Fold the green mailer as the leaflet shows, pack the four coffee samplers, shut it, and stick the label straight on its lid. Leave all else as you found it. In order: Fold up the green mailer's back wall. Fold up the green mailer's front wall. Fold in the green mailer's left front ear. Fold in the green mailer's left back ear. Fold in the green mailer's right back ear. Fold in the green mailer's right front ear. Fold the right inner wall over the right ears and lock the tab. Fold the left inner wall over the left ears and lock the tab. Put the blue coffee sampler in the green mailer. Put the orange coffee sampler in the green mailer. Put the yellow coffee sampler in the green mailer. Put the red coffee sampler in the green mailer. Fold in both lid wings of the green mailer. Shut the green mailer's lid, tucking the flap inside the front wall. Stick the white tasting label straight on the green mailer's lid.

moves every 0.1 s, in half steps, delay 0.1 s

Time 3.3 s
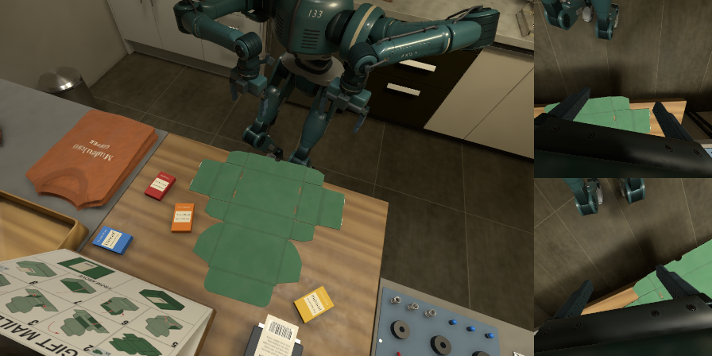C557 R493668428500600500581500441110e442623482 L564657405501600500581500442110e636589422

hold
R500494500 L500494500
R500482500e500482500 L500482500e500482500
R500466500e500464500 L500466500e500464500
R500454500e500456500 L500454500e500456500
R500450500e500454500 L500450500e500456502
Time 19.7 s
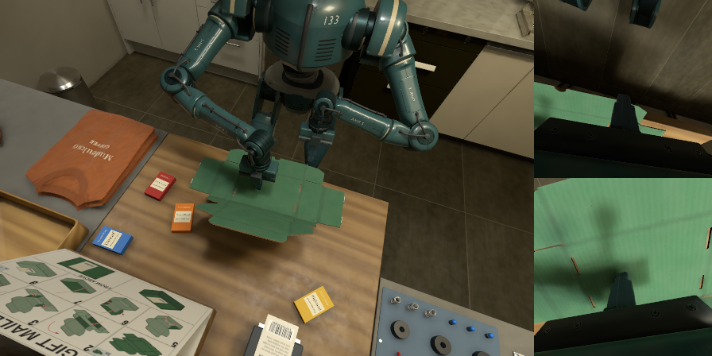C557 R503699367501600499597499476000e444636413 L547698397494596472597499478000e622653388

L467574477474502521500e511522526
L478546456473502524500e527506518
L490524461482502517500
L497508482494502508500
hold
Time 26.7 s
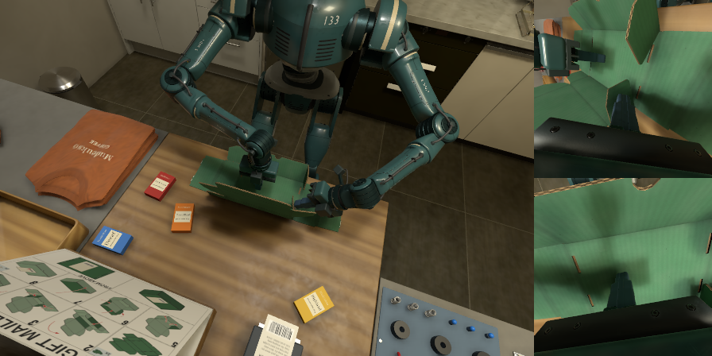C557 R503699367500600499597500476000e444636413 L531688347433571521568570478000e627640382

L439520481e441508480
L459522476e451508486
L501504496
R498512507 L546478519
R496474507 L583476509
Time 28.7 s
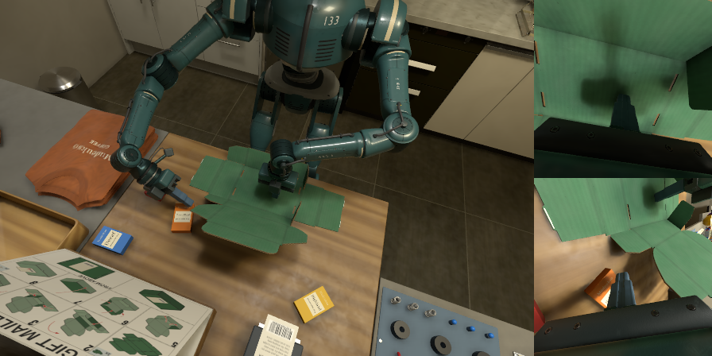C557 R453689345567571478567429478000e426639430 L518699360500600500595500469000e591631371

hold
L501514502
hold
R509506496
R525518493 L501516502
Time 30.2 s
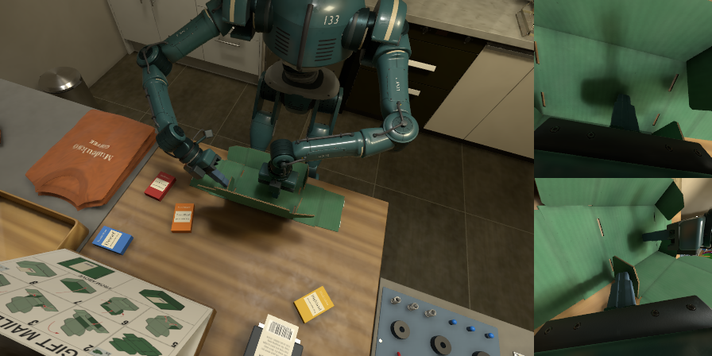C557 R481687361567571478568429479000e418640444 L518699360500600500595500469000e591631371

R550520454
R531526453e535510454
R517524461
R504514476
R496500501
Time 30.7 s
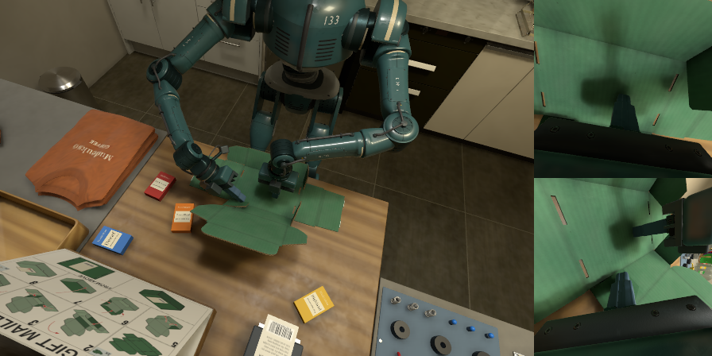C557 R492692351567571479568429479000e428644432 L518699360500600500595500469000e591631371

R480478536
R455470557
R425476553
R415488547502500501500
R436498562504500507500
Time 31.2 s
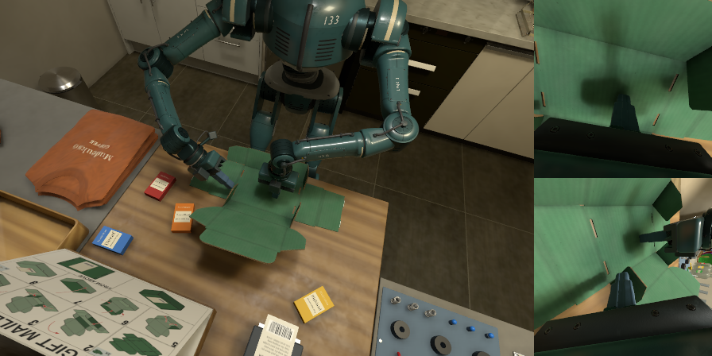C557 R480687362567571478568430479000e420641442 L518699360500600500595500469000e591631371

R460504583505500513500
R466508600504500515500e462458578
R470514609506500515500
R480518613504500509500
R498520610502498499500
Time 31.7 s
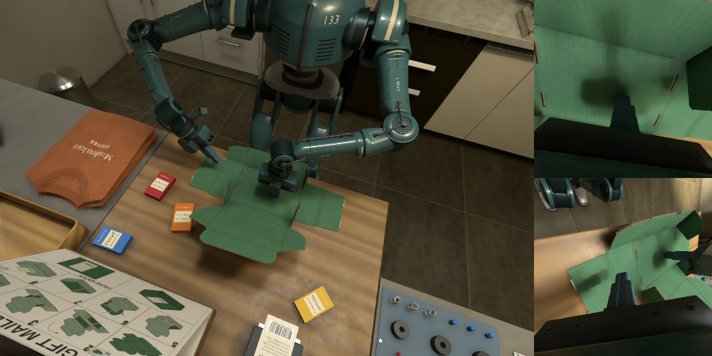C557 R469689391557580481576440476000e408629468 L518699360500600500595500469000e591631371

R526520601497498488500
R550518574495500483500
R558514526497500488500
R546506478
R513490437503500505500
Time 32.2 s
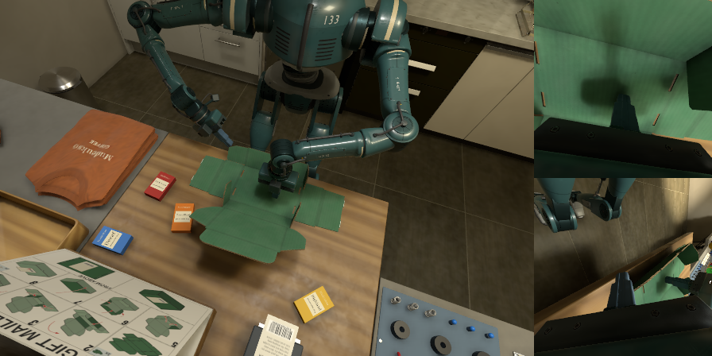C557 R479693406564574479571433478000e407625478 L518699360500600500595500469000e591631371

R489478410
R502476396498500494500e514528426
R529484404496500485500
R553494426
R569502455
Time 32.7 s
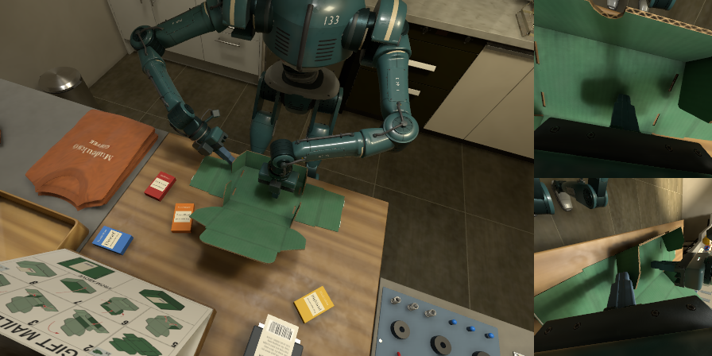C557 R485688381567571479568430478000e412637457 L518699360500600500595500469000e591631371

R573510487
R567514512
R554520525499500498500
R537520523
R519514516
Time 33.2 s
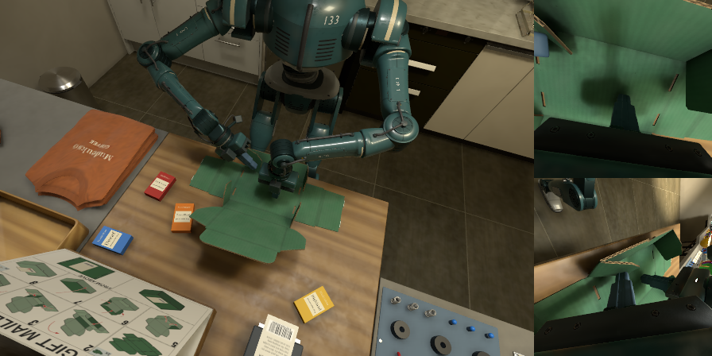C557 R501692382567571479567429478000e416641451 L518699360500600500595500469000e591631371

R496500499
R460484475
R428476469
R407480493
R413488514
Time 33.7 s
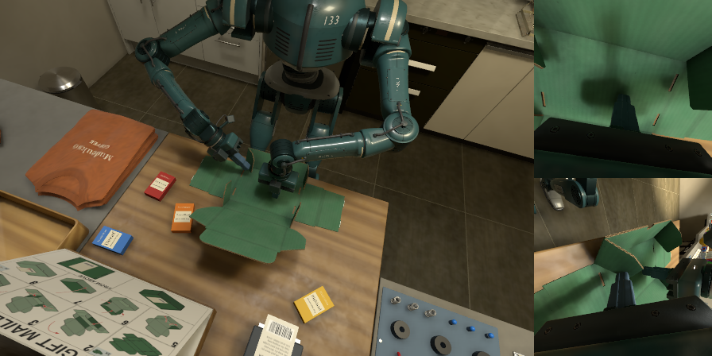C557 R491689380568571479567429479000e415640452 L518699360500600500595500469000e591631371

R452496513
hold
hold
hold
R499502498
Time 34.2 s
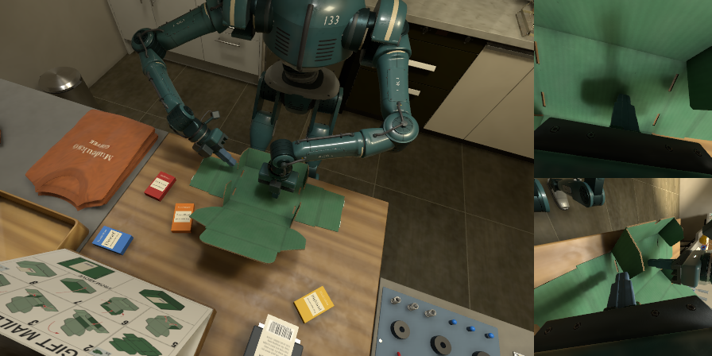C557 R482688382568571479567429479000e412636459 L518699360500600500595500469000e591631371

hold
R499504498
hold
hold
hold
R447500495506500523500 L501470502500502500540
